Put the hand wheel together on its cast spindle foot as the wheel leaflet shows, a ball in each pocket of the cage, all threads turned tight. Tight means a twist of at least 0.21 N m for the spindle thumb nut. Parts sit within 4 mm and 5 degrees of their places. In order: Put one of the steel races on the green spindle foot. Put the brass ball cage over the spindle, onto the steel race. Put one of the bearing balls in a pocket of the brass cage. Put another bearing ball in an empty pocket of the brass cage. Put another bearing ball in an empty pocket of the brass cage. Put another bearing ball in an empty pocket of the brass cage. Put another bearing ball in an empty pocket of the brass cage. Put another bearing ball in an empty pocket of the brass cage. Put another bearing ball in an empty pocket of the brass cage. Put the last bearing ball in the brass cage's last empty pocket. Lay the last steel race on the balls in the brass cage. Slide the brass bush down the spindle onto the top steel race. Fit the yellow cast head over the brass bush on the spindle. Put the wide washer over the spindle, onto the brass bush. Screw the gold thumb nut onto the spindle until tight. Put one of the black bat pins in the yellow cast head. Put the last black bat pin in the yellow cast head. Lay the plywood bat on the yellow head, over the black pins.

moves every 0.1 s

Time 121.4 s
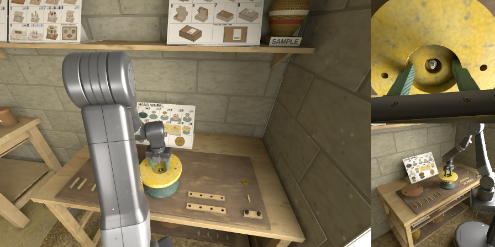C532 R469653381500600500599500486062e463523321

R499505499
R500503499
hold
R500499498
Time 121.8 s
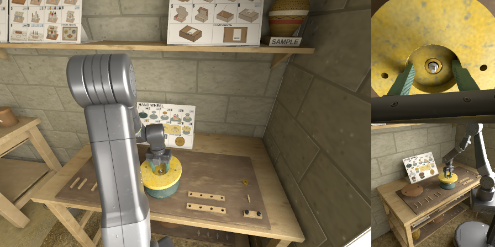C532 R469655381500600500599500486062e462524324

hold
hold
hold
hold
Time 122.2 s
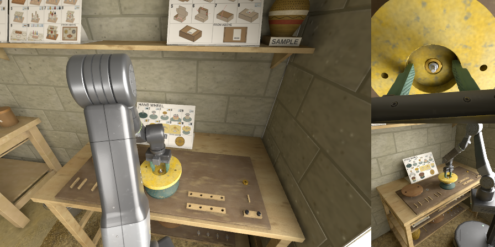C532 R469655381500600500599500486062e462524324

hold
R500499499500500500490
hold
hold
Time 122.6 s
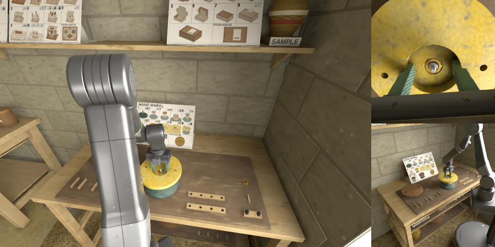C532 R469655381500600500599500486052e462524324

hold
hold
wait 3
R500487499500499500500
R499476500500497500500
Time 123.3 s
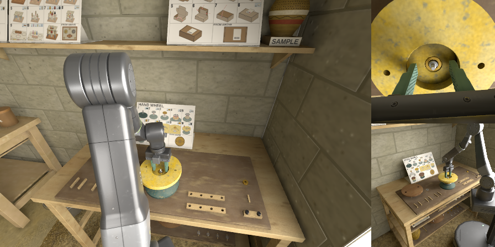C532 R469652381500600500599500487052e462523322

R491476503500496500500
R480483509500495500500
R467491516500493500500
R456497522500492500500
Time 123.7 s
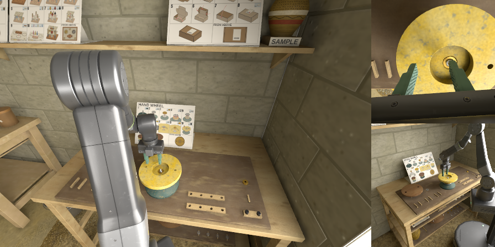C532 R458645386500600500600500496052e460522319

R450500525500492500500
R449501525500492500500
R450505525500491500500
R452511524500491501500
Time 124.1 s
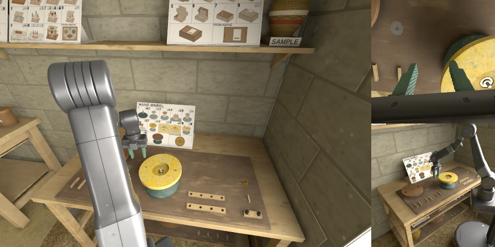C532 R436647398501600500600499509052e450528327

R456522522501491501500
R462533519501491501500
R466540517500492501500
R469540515500492501500
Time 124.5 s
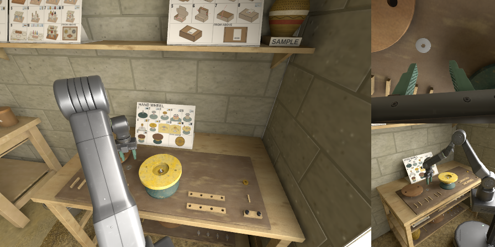C532 R419662406500600499598500522052e438539339

R479535510501493500500
R490527505501495500500
R498514500
R500504499
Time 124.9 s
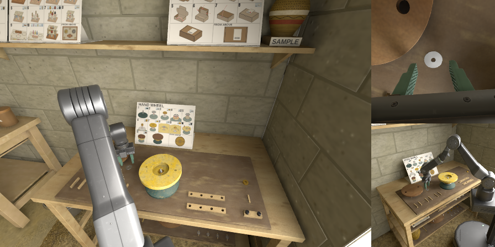C532 R415672408500600500596500528052e432547345

hold
hold
R501508500
R501516500
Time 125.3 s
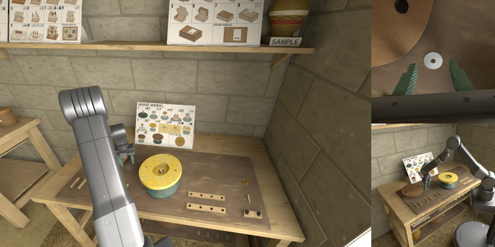C532 R415674408500600500596500528052e431548346

R500517499
R500513499
R500509499
R501505499
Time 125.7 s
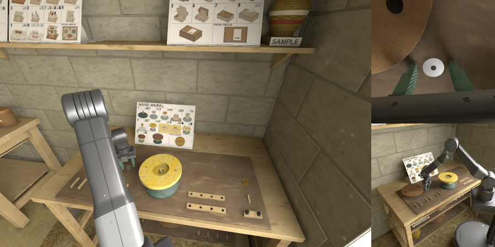C532 R415680408500600500596500528052e430551349

R501502499
hold
hold
R500501499500500500475
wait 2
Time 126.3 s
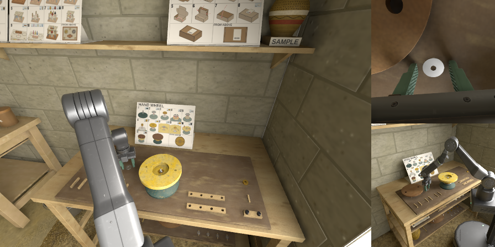C532 R415680408500600500596500528040e430552349

hold
hold
R501501499
R501501499500500500492
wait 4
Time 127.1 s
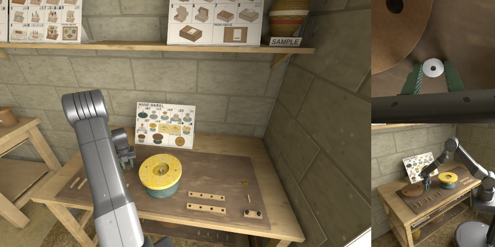C532 R415680408500600500596500528035e430552349

hold
hold
R503490498
R507478496
R516466492500501500500
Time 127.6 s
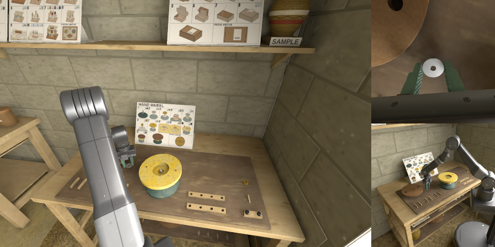C532 R417674407500600500596500528035e432548346

R524461487500502500500
R530458484500503500500
R531458484500503500500
R529461485500502500500
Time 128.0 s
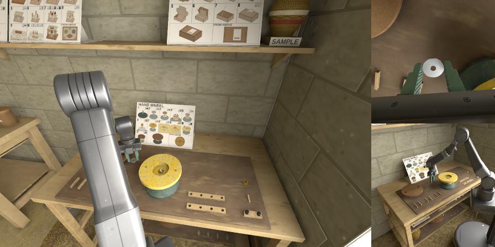C532 R429656401499600501597500524035e442535336

R529465485500502500500
R532478483499502499500
R537490480499502499500
R542498478500503500500
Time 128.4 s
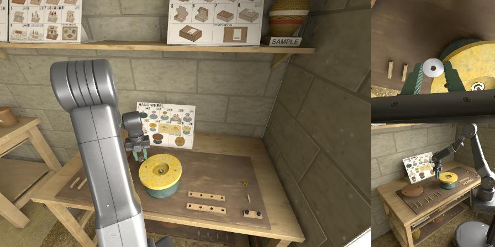C532 R444648393500600500598500521035e451527327

R546499476500503500500
R547499475500502500500
R545499476500502499500
R536500481500502499500
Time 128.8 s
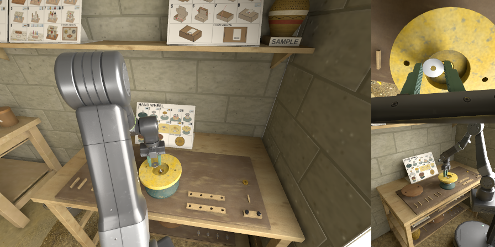C532 R464648383499600500599501517035e460523320

R525500487
R513499493
R504499497
hold
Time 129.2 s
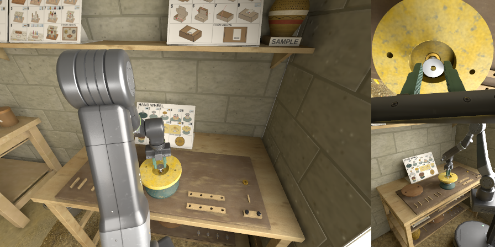C532 R469648381500600500599500517035e463522318

R499500499500501500500
hold
hold
R499504500
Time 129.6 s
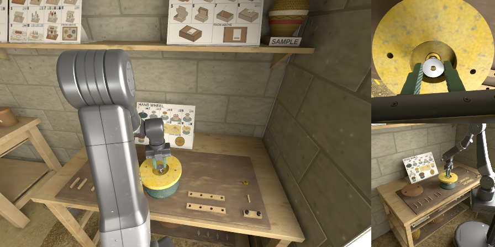C532 R469648381500600500599500516035e463522318

R499509500
R500509500
R500506499
R500505499
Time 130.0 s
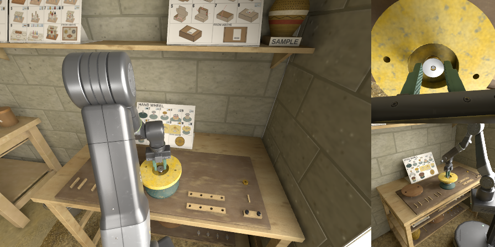C532 R468652381500600500599500516035e463523321

R500506499
R500507499
R500507499
hold
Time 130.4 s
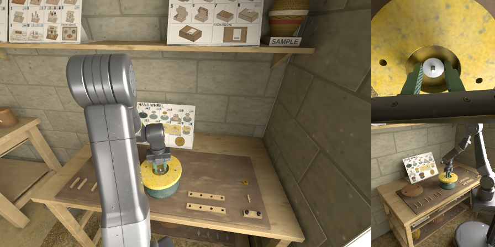C532 R468655381500600500599500516035e462524324

hold
hold
R500500499500500500510
R500500499500500500508
hold
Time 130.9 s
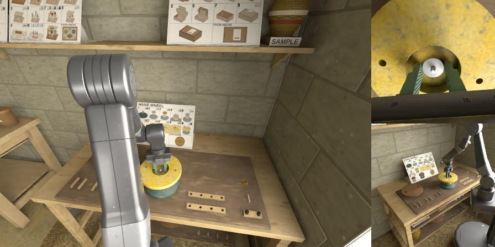C532 R469655381500600500599500516045e462524324

hold
hold
hold
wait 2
R499488499500498500500
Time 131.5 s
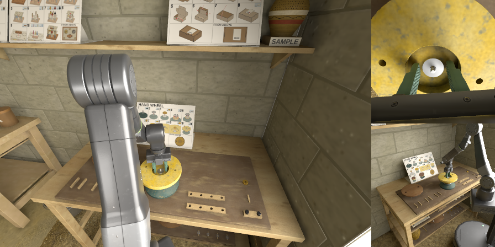C532 R469655381500600500599500516043e462524324

R501478499500496500500
R508477499500495500500
R518482499500493500500
R533490499500491500500
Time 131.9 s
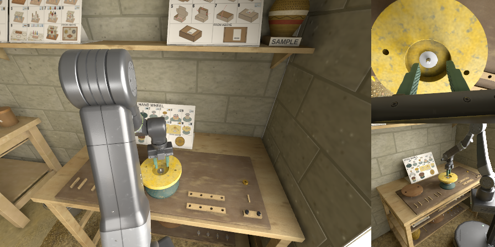C532 R472647381500600500597500524043e465521318

R546496499500490500500
R552500499500489500500
R553500499500489499500
R554501499500489499500
